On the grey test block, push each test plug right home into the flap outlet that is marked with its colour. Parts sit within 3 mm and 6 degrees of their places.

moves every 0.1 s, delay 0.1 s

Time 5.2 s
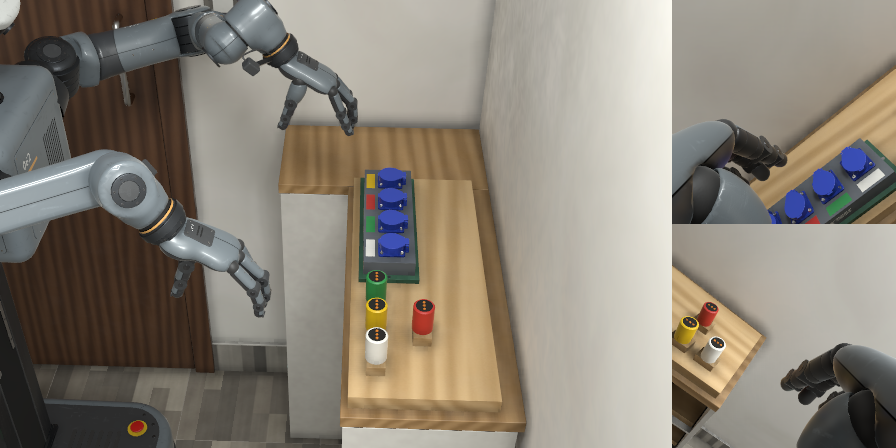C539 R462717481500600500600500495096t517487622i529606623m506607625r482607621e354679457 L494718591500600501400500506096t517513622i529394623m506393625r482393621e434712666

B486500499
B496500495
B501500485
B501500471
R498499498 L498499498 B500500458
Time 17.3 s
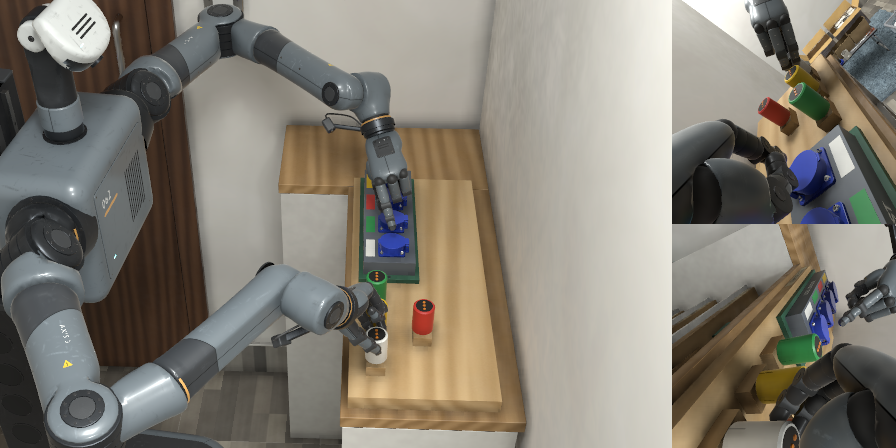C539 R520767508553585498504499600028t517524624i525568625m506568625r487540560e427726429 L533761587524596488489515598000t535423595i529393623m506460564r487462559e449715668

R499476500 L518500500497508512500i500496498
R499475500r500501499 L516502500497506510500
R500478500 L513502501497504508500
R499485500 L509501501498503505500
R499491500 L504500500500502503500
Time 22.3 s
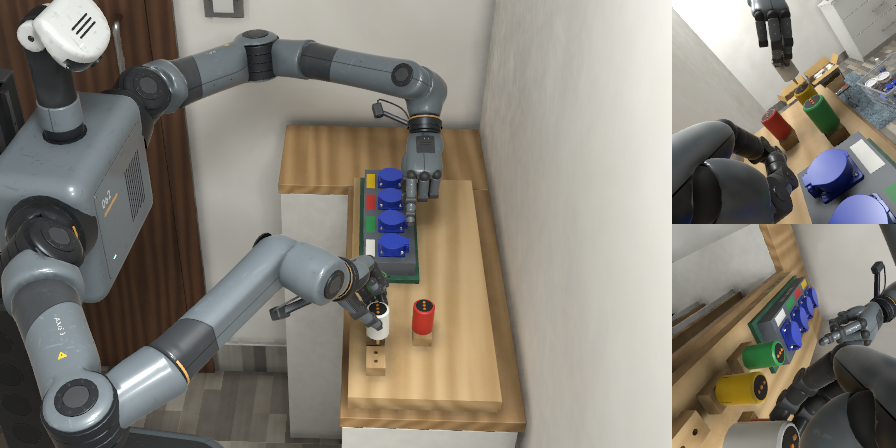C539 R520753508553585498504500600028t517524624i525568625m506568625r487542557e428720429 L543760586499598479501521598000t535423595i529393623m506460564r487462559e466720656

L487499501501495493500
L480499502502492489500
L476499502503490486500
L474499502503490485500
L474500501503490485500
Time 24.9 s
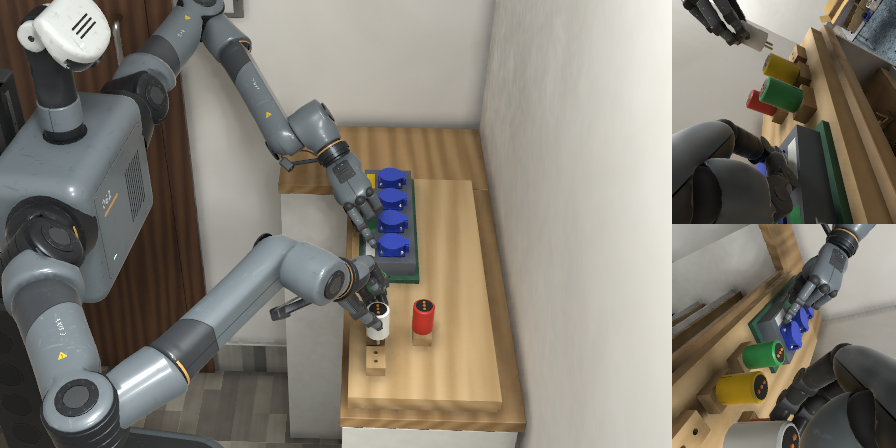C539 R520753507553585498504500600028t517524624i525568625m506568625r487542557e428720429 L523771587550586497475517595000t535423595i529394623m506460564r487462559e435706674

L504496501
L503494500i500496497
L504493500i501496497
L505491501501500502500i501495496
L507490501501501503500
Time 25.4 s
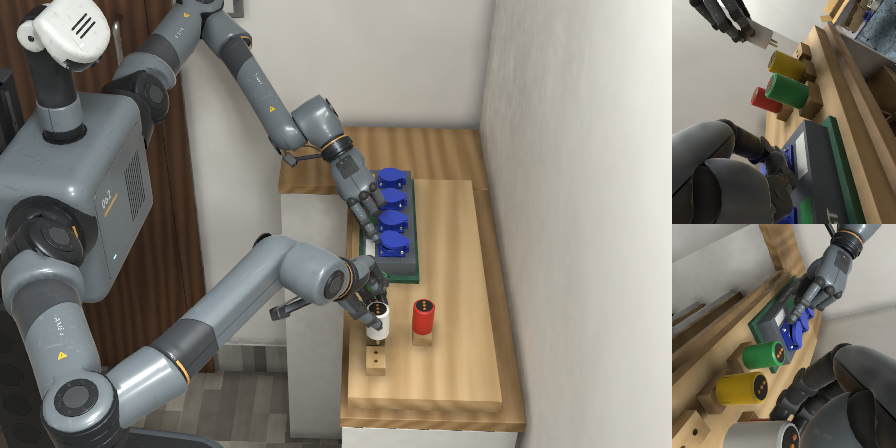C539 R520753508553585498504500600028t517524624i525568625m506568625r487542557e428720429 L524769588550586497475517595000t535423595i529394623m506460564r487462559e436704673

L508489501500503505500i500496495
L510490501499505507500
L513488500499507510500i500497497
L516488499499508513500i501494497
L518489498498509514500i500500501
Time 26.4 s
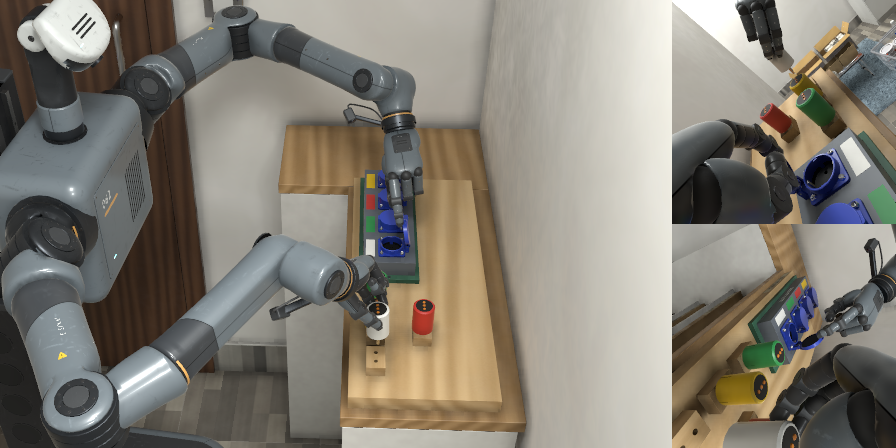C539 R520753508553585498504500600028t517524624i525568625m506568625r487542557e428720429 L538759587513598484496517598000t535423595i530389619m506460564r487462559e457713663

L512502499497505508500i500498500
L508501499498503505500i500499500
Rt507540483r500501499
Li500502501
Li500501501
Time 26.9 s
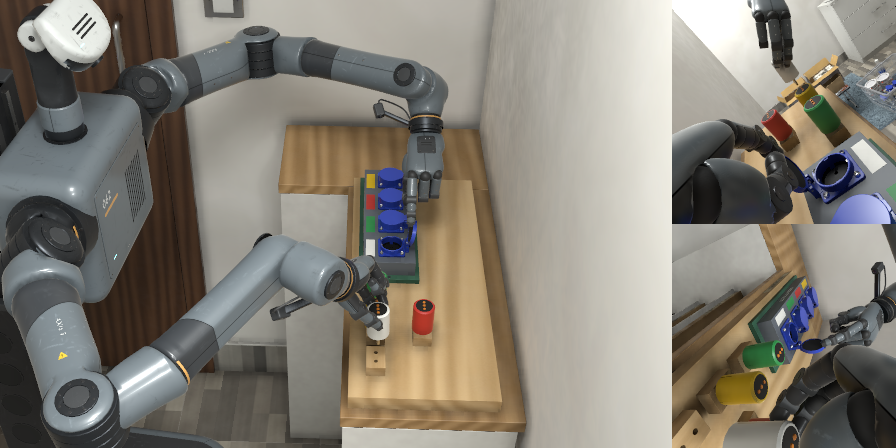C539 R520753508553585498504500600028t517524624i525568625m506568625r486542557e428720429 L543760586499598479502521598000t535423595i530389619m506460564r487462559e466718656

Li500501501
Li500502501
R500497503
R501489510 Li500502501
R502485522
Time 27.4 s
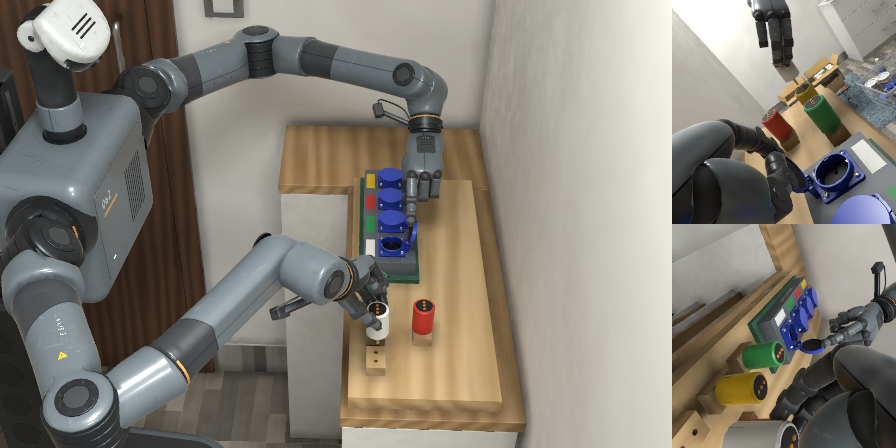C539 R520753508553585498504500600028t518523624i525568625m506568625r486543556e428720429 L543759586499598479501521598000t535423595i530390620m506460564r487462559e466718656

R504487537 Li500502501
R505492547499500501500
R506496553 L501501501
R506498554500501500500e537503530
R505499554500501500500e534502531
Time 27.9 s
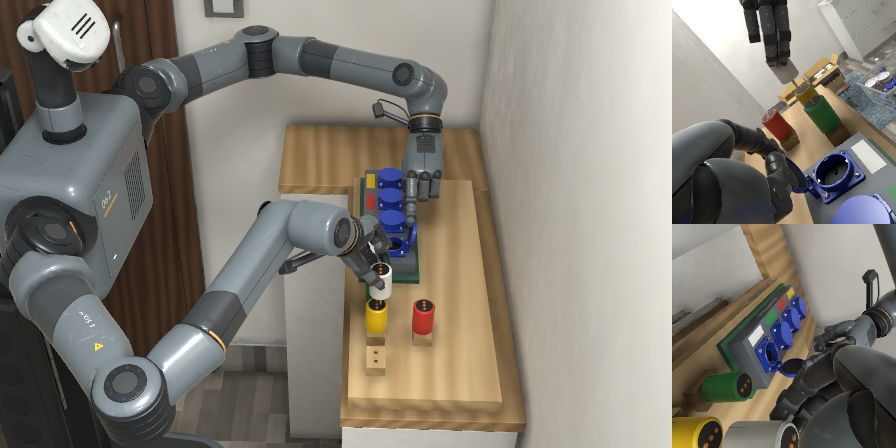C539 R523747528552585498504501600028t518523624i525568625m506568625r486543556e443722438 L543759586499598479501521598000t535423595i529391621m506460564r487462559e466718656

R505499554e533502535
R505500554500500501500 Li500501500
R505500553t504540483
R505500552
R506502545
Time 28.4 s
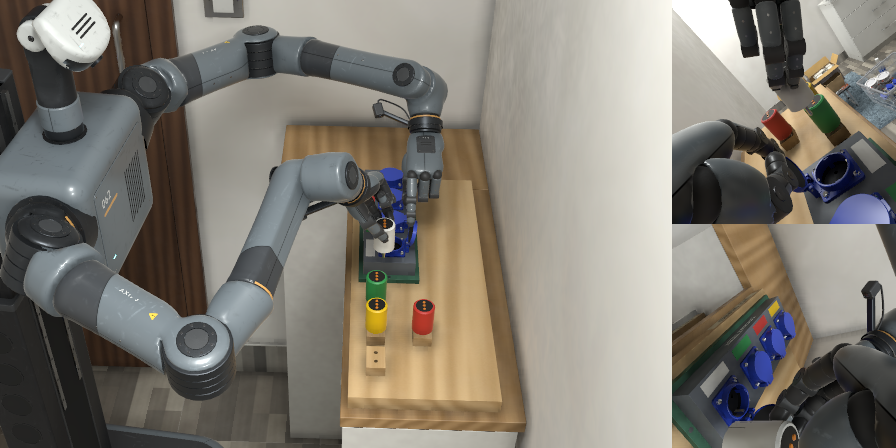C539 R526747557550586497505501600028t518523624i525568625m506568625r486543556e461723458 L543760586499598479501521598000t535423595i529391621m506460564r487462559e466718656

R509506531 Li500499500
R510510516501501500500
R507513505
R504512500 Li500501500
hold
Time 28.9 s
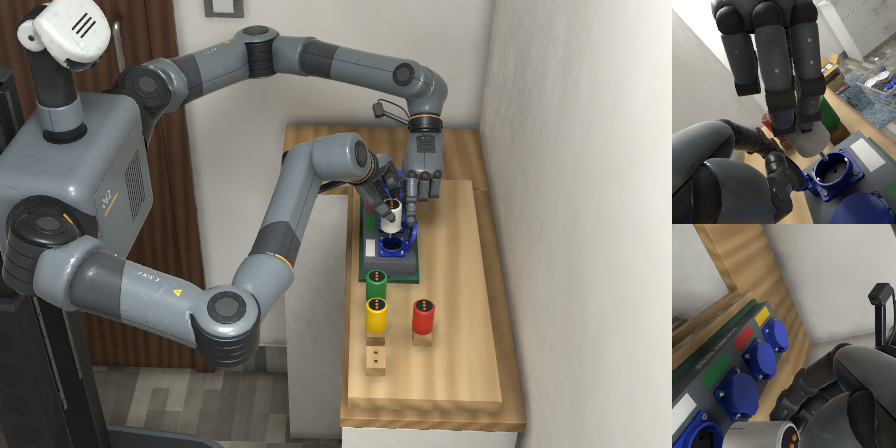C539 R529751572550587496506501600028t517523624i525568625m506568625r486543556e467724471 L543760586499598479501521598000t535423595i530390621m506460564r487462559e466718656

R500501499
hold
hold
R501505500
R502510500499501501500 Li500499500
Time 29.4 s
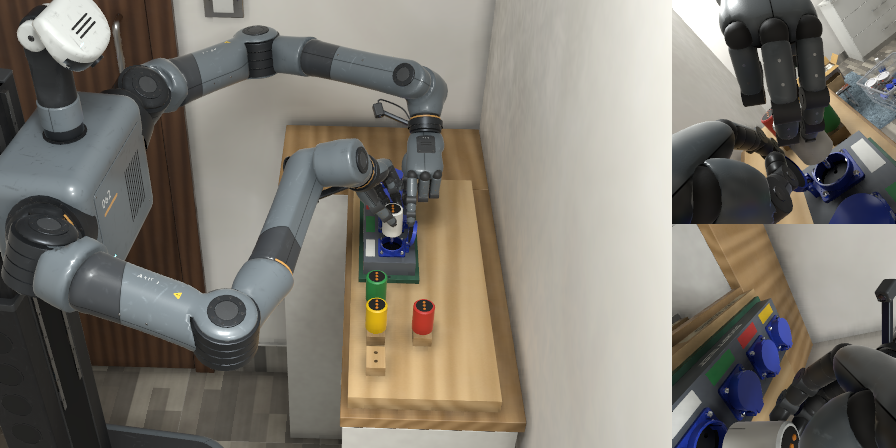C539 R530753571550586497506500600028t517523624i525568625m506568625r486543556e467725471 L543760586499598479501521598000t535423595i529391621m506460564r487462559e466718656

R501513500
R500511500
R500506500
hold
R500500500
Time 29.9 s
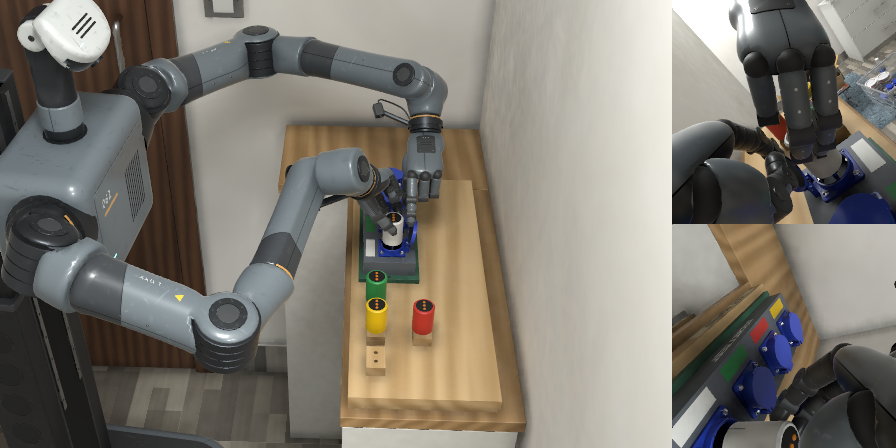C539 R530758572549587495507501600028t517523624i525568625m506568625r486543556e466727472 L543760586499598479501521598000t535423595i530390621m506460564r487462559e466718656

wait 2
R499501499
R499502499500499500500
R500503500
R500504500
R500505500
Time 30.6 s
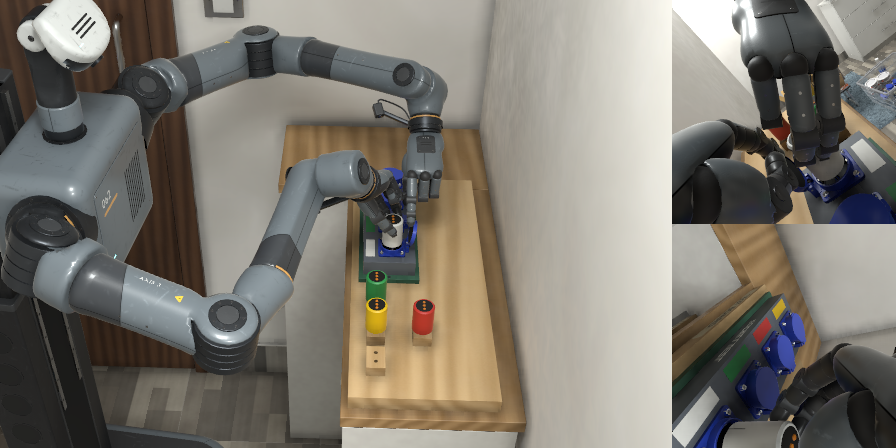C539 R530759572550587496506501600028t517523624i525568625m506568625r486543556e466728472 L543760586499598479501521598000t535423595i530390621m506460564r487462559e466718656

R500505500
R500504499
R500504499
R500505500
R500506500
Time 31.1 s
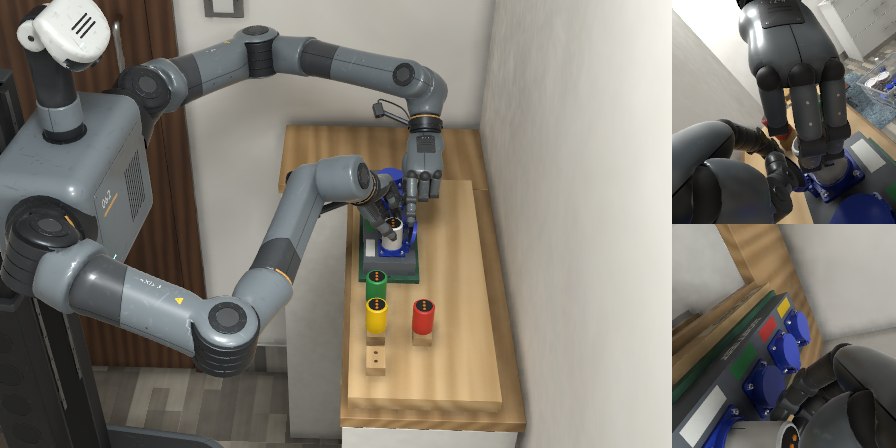C539 R530761571550587496506501600028t517523624i525568625m506568625r486543556e466729471 L543759586500598479501521598000t535423595i530390621m506460564r487462559e466718656

hold
hold
hold
R500507500 L501497504
R500510500 L501493508
R501511500 L501492510501498500500
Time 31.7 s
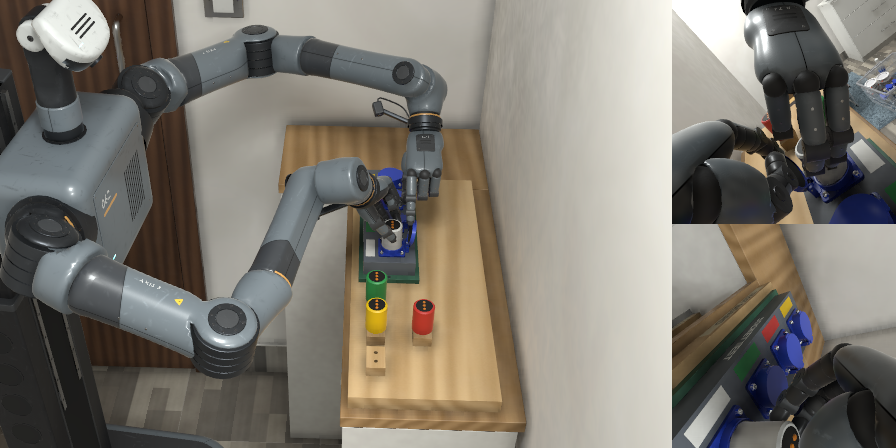C539 R530763572550587496506501600028t517523624i525568625m506568625r486543556e466730471 L543759587500598479501521598000t535423595i530389621m506460564r487462559e466718656

R501512500 L499492510502496499500i500501500
R500514499 L497493510504493498500
R501516499 L496493512506489496500e481483516
R502519499 L495492512506487496500e479479516
R501518499 L494492511506487496500
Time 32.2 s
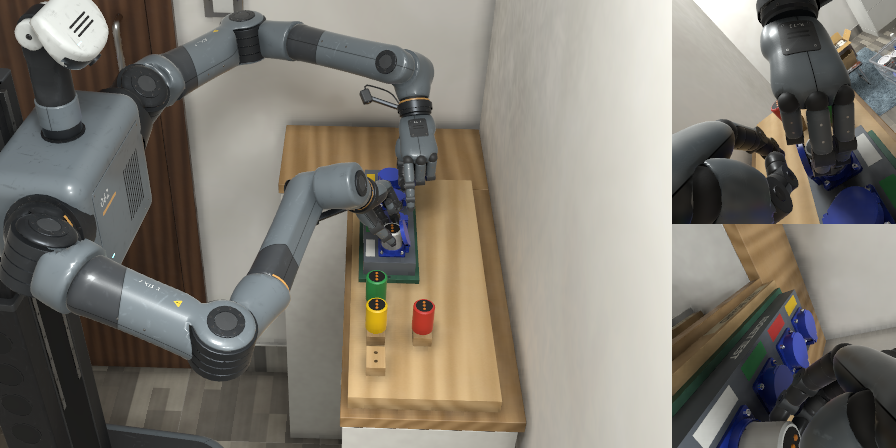C539 R530765572551586496506501600028t516523624i525568625m506568624r486543556e465731472 L541754593506599486489514598000t535423595i529390621m506460564r487462559e460713661

L495495508505490497500
L499497505503494498500
R501513499 L501500503501497499500
R501507499 L502501501
R501503499
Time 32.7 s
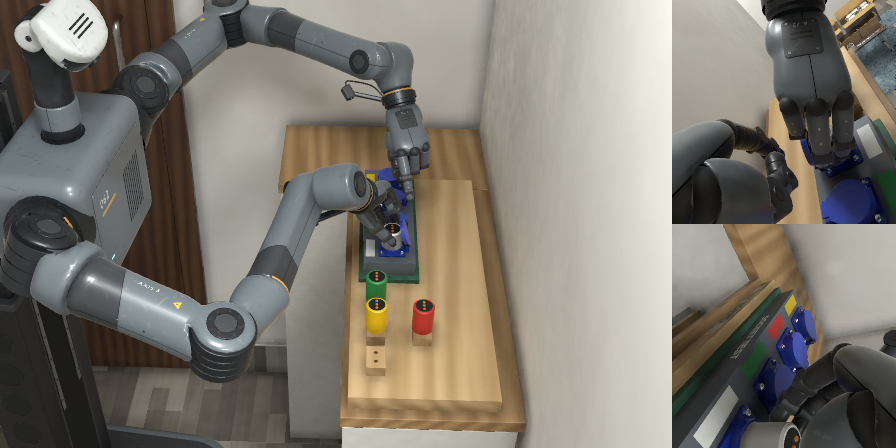C539 R530765572551586496506500600028t516523624i525567624m506567624r486543556e465732471 L539751596512599494476509597000t535423595i530390621m506460564r487462559e453706666

R501499499
R500498499
hold
Rt504540483
hold
Rt502531489i499484495m500485494
Rt501511498i500494499m500495499
Rt500499500i500501500m500501500
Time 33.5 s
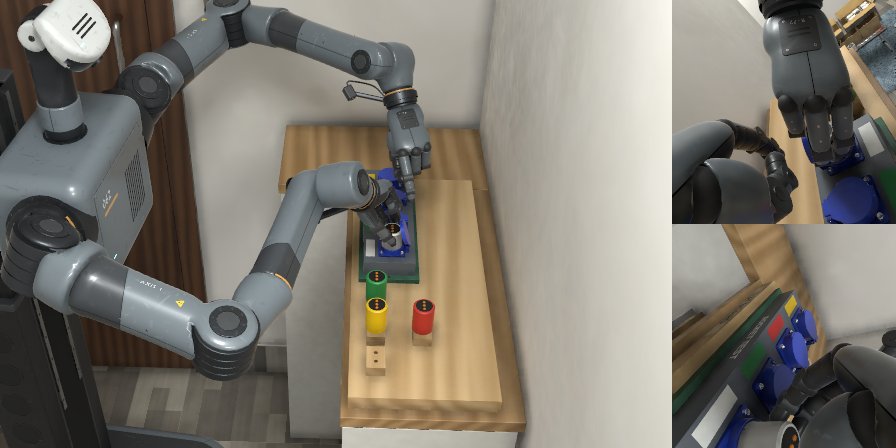C539 R530764572549587496506501600029t517523624i525568625m506568625r486543556e466731472 L539752597512599494476509597000t535423595i530390621m506460564r487462559e452706666

Rt500499500i500501500
Rt500499500i500502500m500501500
Rt500498500i500502500m500502500
Rt500495500i500505500m500505500r500499502
R500500500i501506499m500508499r500498506
Rt500498500i500504500m500504500r500497506
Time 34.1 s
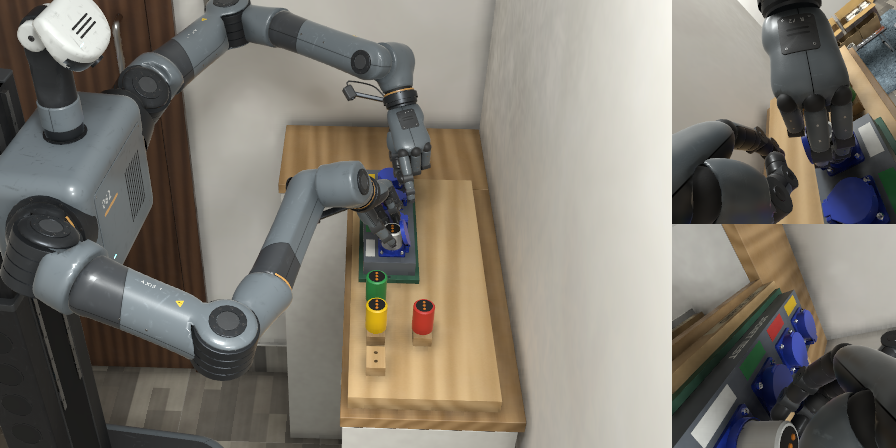C539 R530764571550587496506501600037t517519624i526572625m506572625r486543556e466731471 L539752596512599494476509597000t535423595i530390621m506460564r487462559e453706666

Rm500501500r500498506
R499499500t500499500i500502500m500502500r500499505
R497492500t500494500i501507500m500507500r500500504 L500500500
R494484500e501490496
R490479498
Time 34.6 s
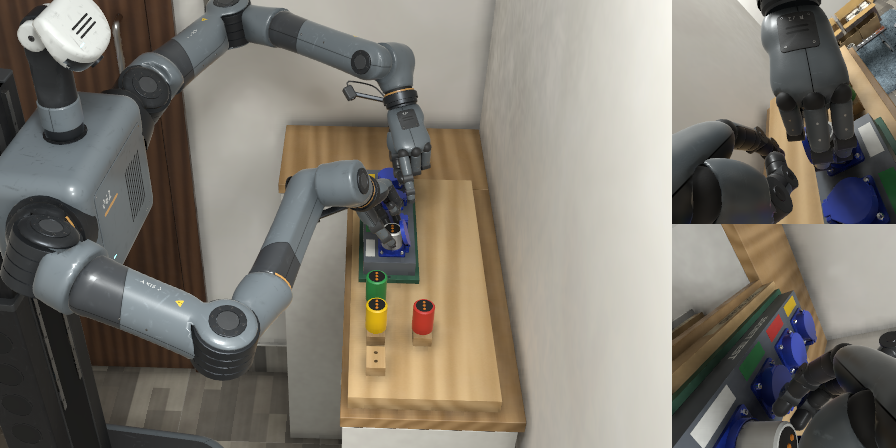C539 R530763571550587496506501600047t517515624i526579625m506579625r487540566e466730471 L539752596512599494476509597000t535423595i529390621m506460564r487462559e453706666

R488478493i500501500
R488481481500500499500
R489488468501499499500 L499500500
R492499459501499498500 L494502502501500497500
R494506456501499498500 L488504505501499494500
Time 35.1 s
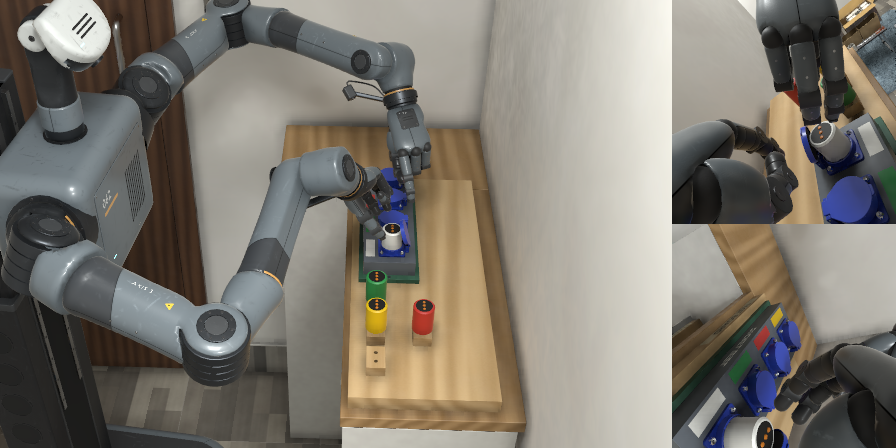C539 R524753564551586497505501600056t517510624i527583625m506583625r487540566e463726462 L539752597512599494476509597000t535423595i530390621m506460564r487462559e452706666

R494512460500499499500 L479507509501498491500
R494514466 L472509513500498488500
R495512475 L469512515500498486500
R497509484 L470515514500498485500
R499505492500500500500 L476522511501498486500
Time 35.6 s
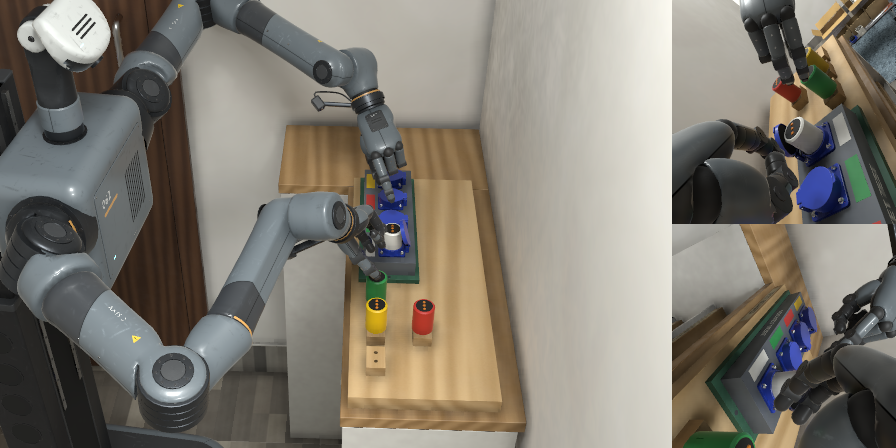C539 R521758545553585498504500600056t517510624i527583625m506583625r487540566e451728447 L530755601528596495475512596000t535423595i530390620m506460564r487462559e435696672

R500502497 L483527508501498488500
L490524505500499491500
L494517503500499494500
L497509501500500497500
L498503499
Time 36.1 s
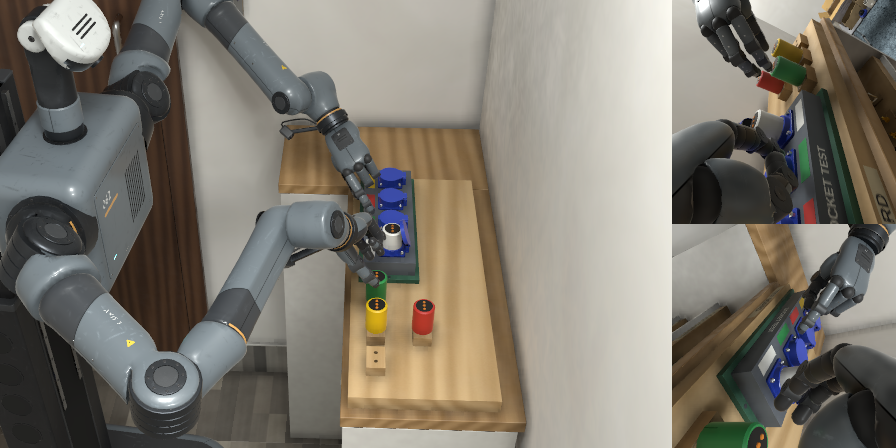C539 R521759542553585498504500600056t517510624i527583625m506583625r487540566e449729445 L521767607549587498475517595000t535423595i530390620m506460564r487462559e425687671

hold
hold
R502506500 L501506498500499500500
R504513500500499500500t500503500i500498500m500497500 L502511496
R504516500t500509500i499492500m500491500 L503510496
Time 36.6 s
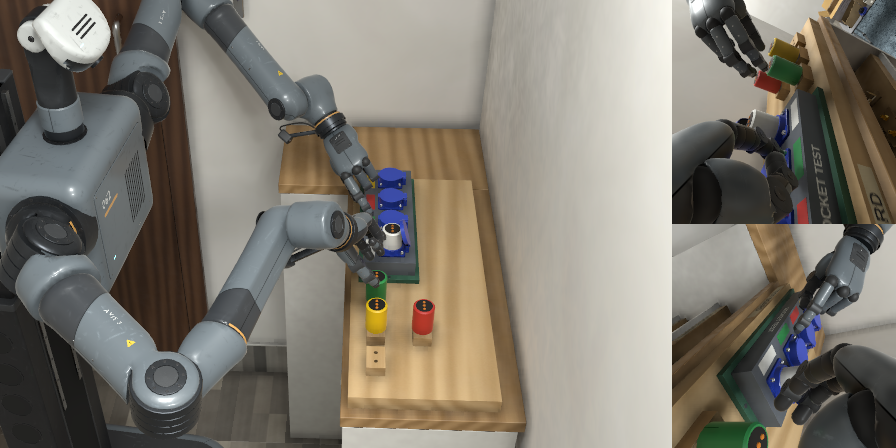C539 R521760542553585498504500600056t517510624i527583625m506583625r487540566e449729445 L521768606550586498475517595000t535423595i530390620m506460564r487462559e425688671

R502516500t500512500i499488500m500488500 L506504498
R500514500t500511500i499488500m500488500 L507500499
R499512500t500510500i499487500m500488500 L506497500
R499508500i500497500m500494500 L504494500
Rt502513497i499493498m500494497r500500499 L503493500
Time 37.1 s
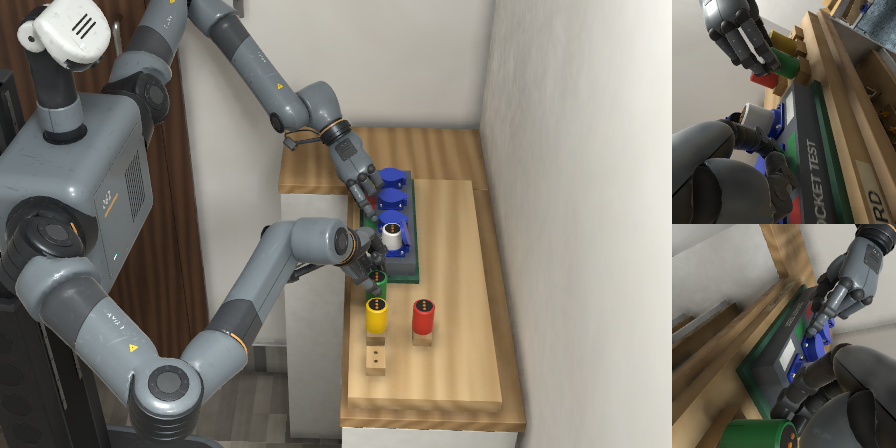C539 R522768543553585499503500600031t516522624i526570625m506569625r487540566e449733446 L524771605550587498474517595000t535423595i530390620m506460564r487462559e428692672

Rt504529490i499487495m500488494r500500497 L505492502500500501500
Rt506540483i498480493m500482491 L507491502500501503500
Rr500500497 L509490502500502505500
Rt507540484i498478493m500480492r500500497 L510490501500504507500
Rt507539484r500500497 L513489500499506510500
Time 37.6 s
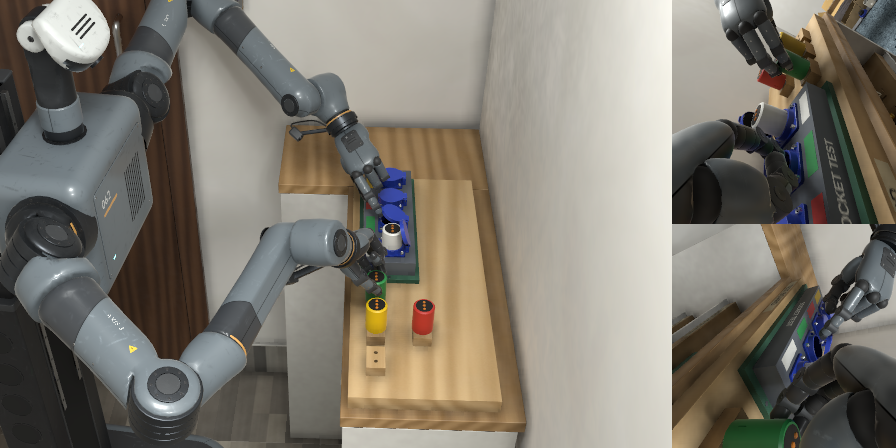C539 R522768543553584499503500600028t515524623i526569624m506568624r487540563e449733446 L526767605547588497476516596000t535423595i530390620m506460564r487462559e429692672

Rr500500497 L517488499498508512500
L520489500498509513500
R500502499r500501497 L521491500498510514500i500499500
R500496499 L522494500497510514500e539526488
R500489500 L522497500497509514500e538523484
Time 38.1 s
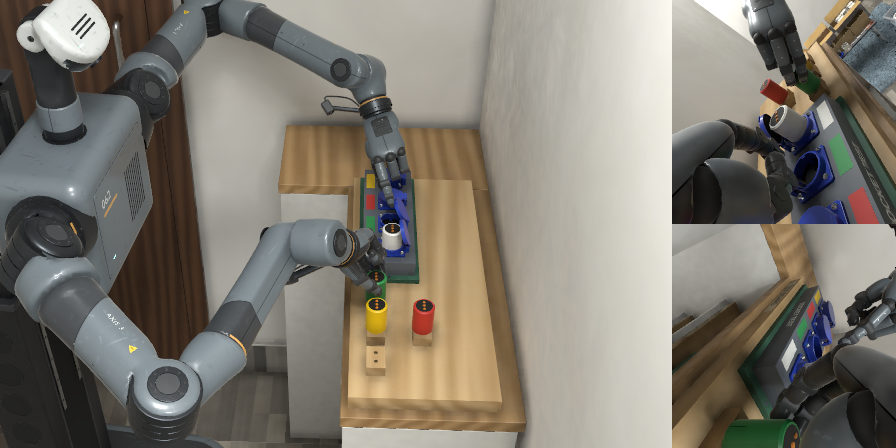C539 R522768543553585499503500600028t515524623i526569624m506568624r487540559e449733446 L534761605526596488488515598000t535423595i529390621m506460564r487462559e442704671

R501481500t506537485i498479493m500482492r500501499 L520499499497507512500
R500477500t505530490i499483496m500485495r500501499 L517501499497506511500
R499471500t505529491m500486495r500501499 L514501500497505508500
R499467500r500501499 L510501500498504506500
R500472500e504482500 L505501500
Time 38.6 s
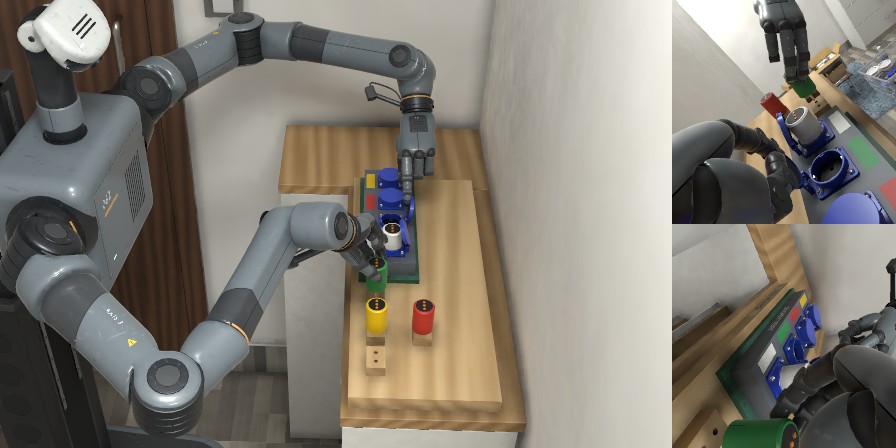C539 R522758543553585498503500600029t517524623i526570625m506568625r487542557e450728446 L543760604502598480499520598000t535423595i530390621m506460564r487462559e460715662

R500481500
R499490500
hold
hold
hold
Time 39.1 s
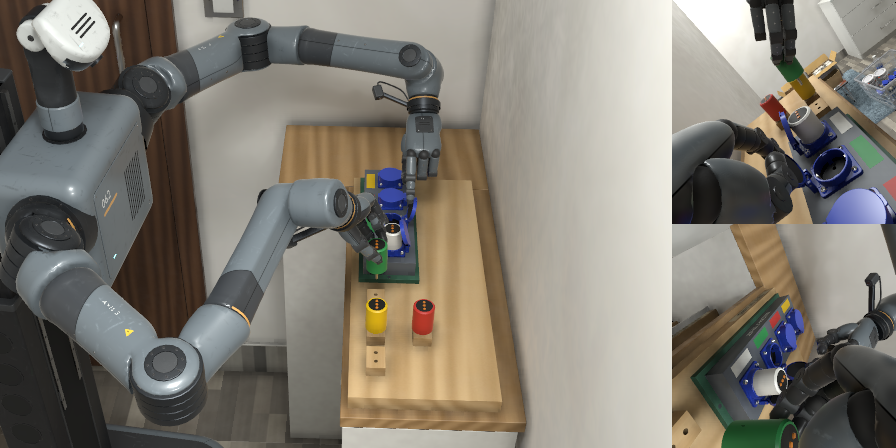C539 R522749543553585498503500600029t517523624i526569625m506568625r486543556e451723446 L544760604500598479500521598000t535423595i530390621m506460564r487462559e462716660

hold
hold
R501492507
R502485516
R504485531500499500500
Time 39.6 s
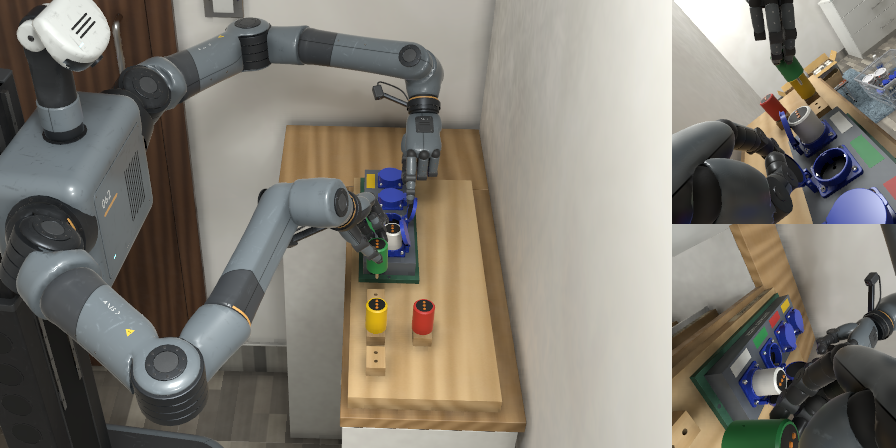C539 R522748543553585498503500600029t517523624i526569625m506568625r486543556e452722446 L544760604500598479500521598000t535423595i530390621m506460564r487462559e462716660

R506489543499498501500
R507494549499497501500t504531489i499482494m500486494
R507498551500496501500t504535487i498480494m500484493
R507500552500496501500t505539484i498478492m500482492
R507500551500497500500t505540483m500481492
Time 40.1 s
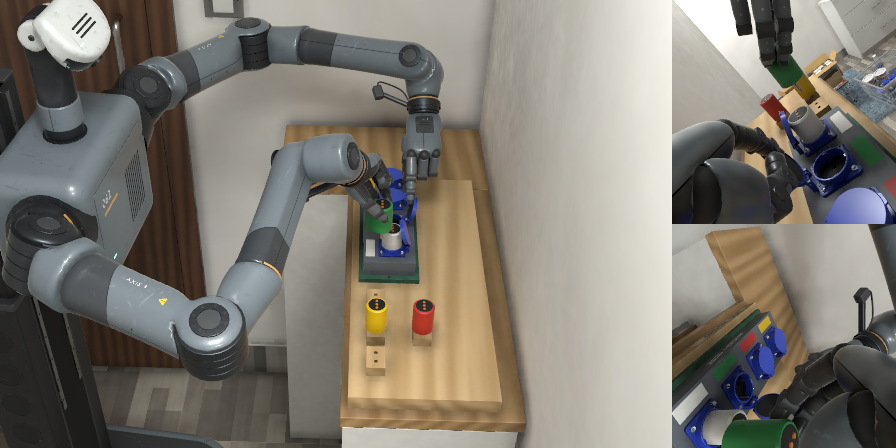C539 R525743566551586500499501600028t517523624i526569625m506567624r486543556e465720464 L544761604500598479500521598000t535423595i530389621m506460564r487462559e462716660

R507504546500497500500
R508509538500497500500
R508513524 Li500501500
R508516511
R505517502
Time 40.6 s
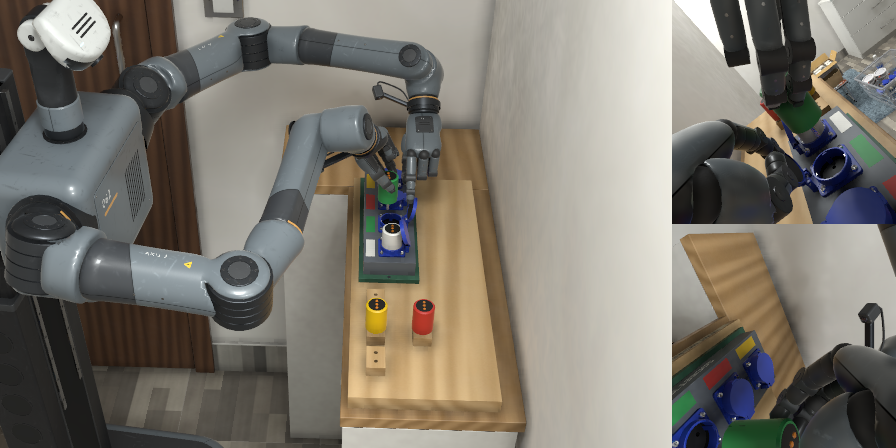C539 R529747588550587501494502600028t517524623i526569625m506568625r486543556e471719485 L544761604500598479500521598000t535423595i530389620m506460564r487462559e462716660

R503514499t505533488i498481494m500484494
R501508500t504528491i499483495m500487495
hold
hold
hold
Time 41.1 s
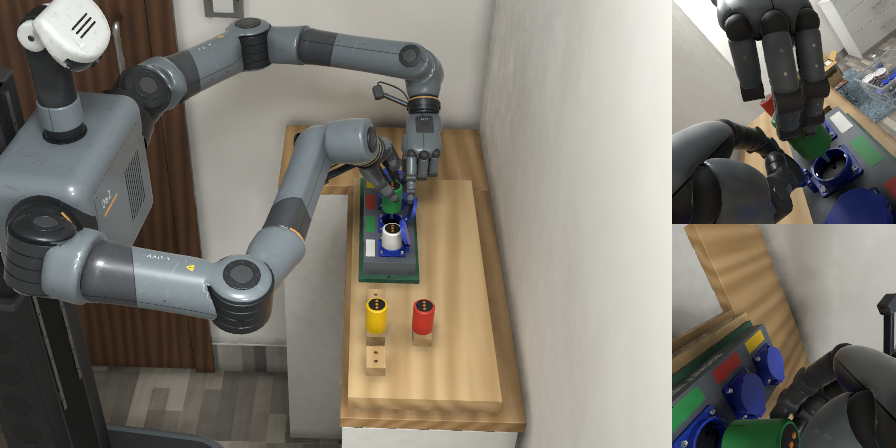C539 R531753589550586502494501600028t517524623i526569625m506568625r486543556e471722486 L544761604500598479500521598000t535423595i530390620m506460564r487462559e462716660

R501501500500503500500
R501504500501505500500e501499501
R500506501501505500500
R500507500500504500500
R500510500
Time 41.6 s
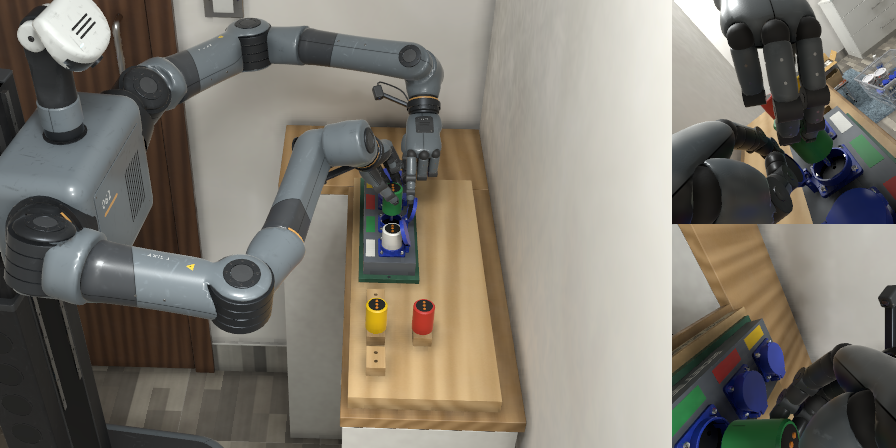C539 R531754589550586500499501600028t517523623i526569625m506568625r486543556e471722486 L544761604500598479500521598000t535423595i530390620m506460564r487462559e462716660

R500511500500501500500
R500507500
hold
hold
hold
R500501500500499499500
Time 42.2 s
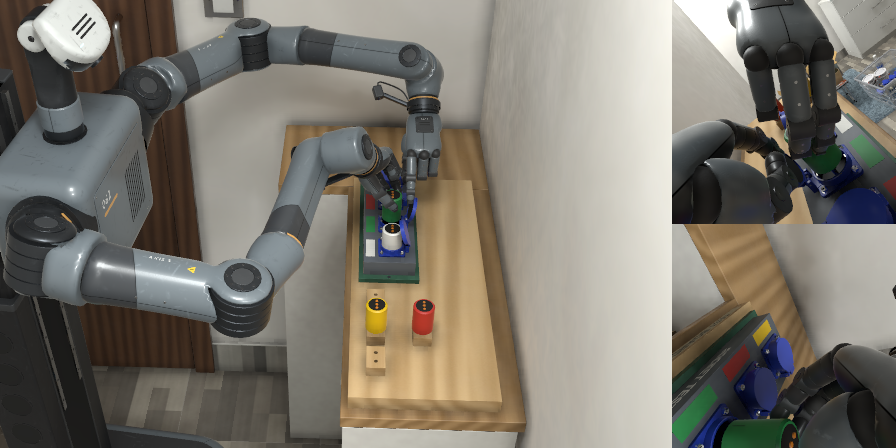C539 R531758589550586499502501600028t517523623i526569625m506568625r486543556e471724486 L544761604500598479500521598000t535423595i530390620m506460564r487462559e462716660

R501502499
R500503499
R500504500
R500505500
R500505500
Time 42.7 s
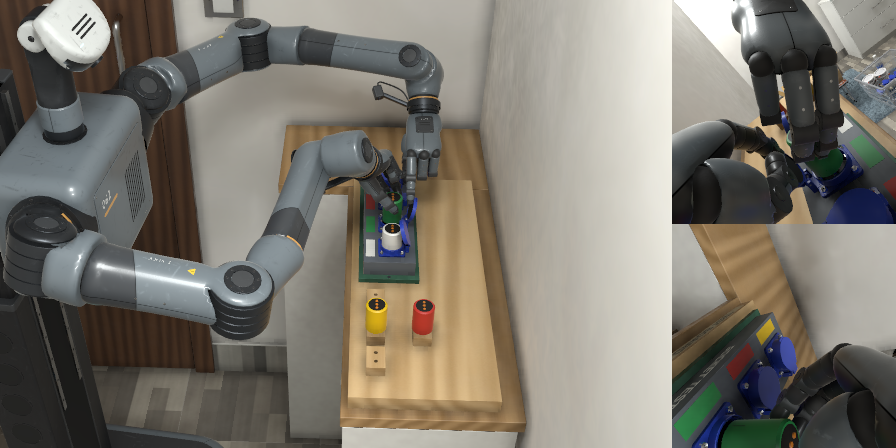C539 R532760589551586499501501600028t517523623i526569625m506568625r486543556e470725486 L544761604500598479500521598000t535423595i530390620m506460564r487462559e462716660

R500504500
R500504500
R500505500 Li500500501
R500505500t504531489m500486494
R500505500t505534487i498480494m500484493
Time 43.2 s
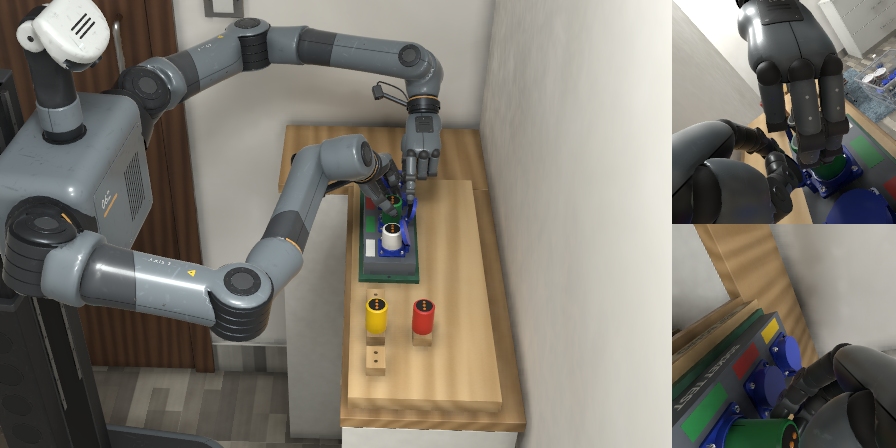C539 R531761589551586499501501600028t517524623i526569625m506568625r486543556e470726486 L544760604500598479500521598000t535423595i530390621m506460564r487462559e462716660

Rt505538485i498478493m500482492 Li500499500
Rt505540484m500481492
Li500501500
R501502499 Li500501500
R501502499 L501499501i500500499
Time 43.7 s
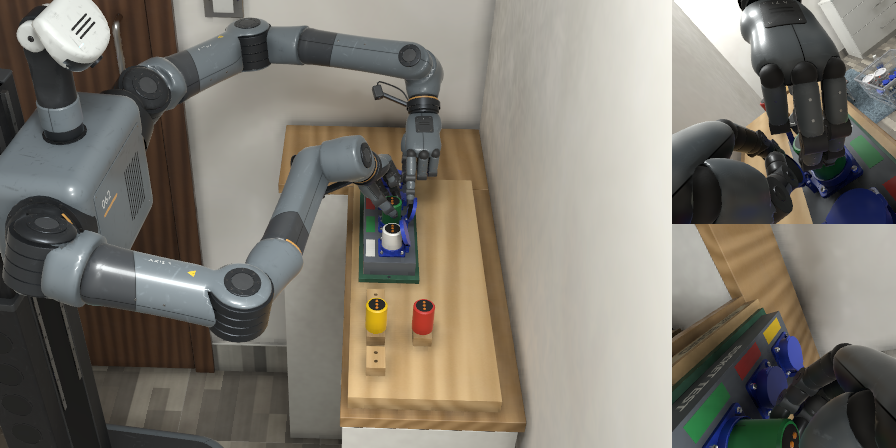C539 R531762589551586499501501600028t516524623i526569625m506567624r486543556e470726486 L544760604500598479500521598000t535423595i530390621m506460564r487462559e462716660

R501505499 L501497504i500499499
R501508500 L501493508
R501510500 L500492510501499500500i500501500
R500512499 L499493510502497499500
R501514499 L498493510504493498500
